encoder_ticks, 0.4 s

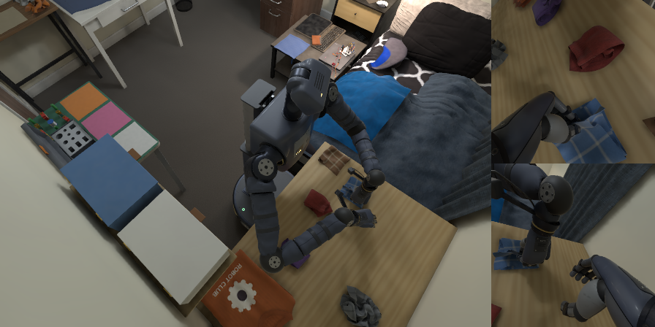R joints 63 45 -75 118 51 -54 28, 492 -54 152, 9 10 -99, 67 73 14, 50, tips 15 15 124, 21 79 125, 4 79 126, -13 80 121, -28 82 110. L joints 36 24 -50 102 48 -98 -30, 436 108 28, -5 47 -88, -9 88 47, 0, tips 14 -39 125, 22 -51 126, 2 -51 126, -13 -47 121, -28 -49 110. Torso joints 720. Base. Camera 301 -566 1310, -29 33 -90, 79 62 -3
2760,2561,1198,3396,2633,1438,2367,50,15,15,124,21,79,125,4,79,126,-13,80,121,-28,82,110,2452,2320,1478,3213,2590,929,1709,0,14,-39,125,22,-51,126,2,-51,126,-13,-47,121,-28,-49,110,720,0,0,2048

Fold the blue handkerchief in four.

2760,2561,1198,3396,2633,1438,2367,50,15,14,124,21,80,125,4,80,126,-13,80,122,-28,82,110,2455,2307,1471,3203,2583,931,1713,0,15,-44,122,21,-52,125,4,-54,125,-13,-56,122,-29,-57,110,720,0,0,2048
